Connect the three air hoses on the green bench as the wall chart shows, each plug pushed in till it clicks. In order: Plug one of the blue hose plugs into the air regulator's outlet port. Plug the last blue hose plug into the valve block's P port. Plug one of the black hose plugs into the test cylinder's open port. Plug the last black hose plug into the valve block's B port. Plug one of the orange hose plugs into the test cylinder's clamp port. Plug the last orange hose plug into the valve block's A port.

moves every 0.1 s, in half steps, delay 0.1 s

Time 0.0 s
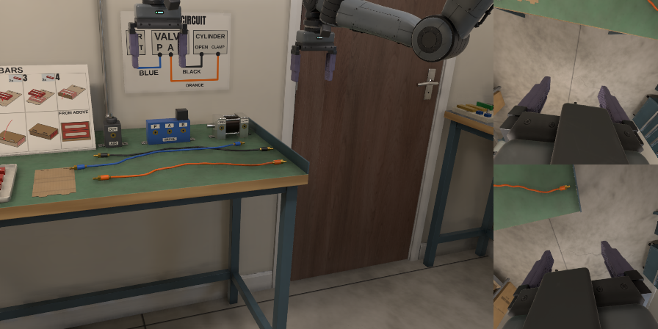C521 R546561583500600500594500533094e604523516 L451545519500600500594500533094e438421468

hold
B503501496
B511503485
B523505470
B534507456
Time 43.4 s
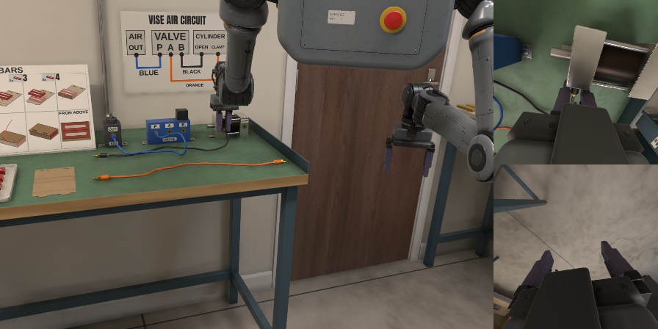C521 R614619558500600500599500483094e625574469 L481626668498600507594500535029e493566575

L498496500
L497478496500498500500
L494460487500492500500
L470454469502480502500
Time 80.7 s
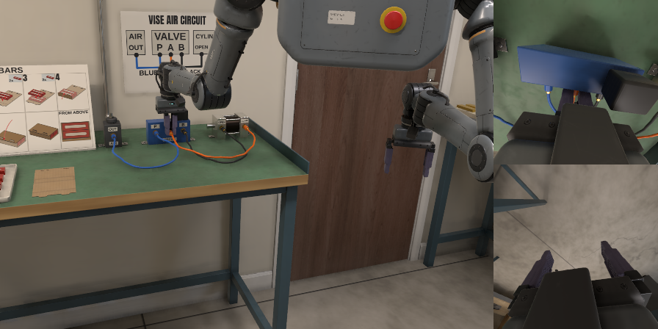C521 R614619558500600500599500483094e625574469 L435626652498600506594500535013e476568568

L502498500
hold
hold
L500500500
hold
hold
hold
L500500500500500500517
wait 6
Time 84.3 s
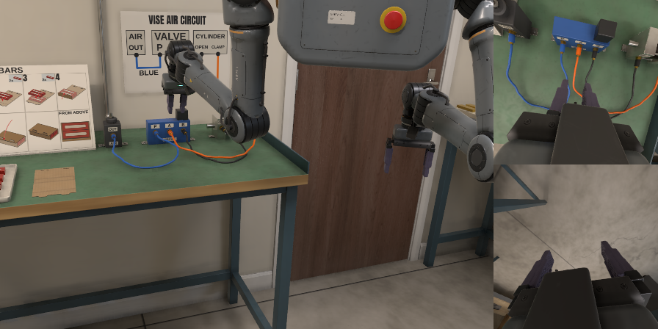C521 R614619558500600500599500483094e625574469 L443599630486592538594500535030e501581542

done
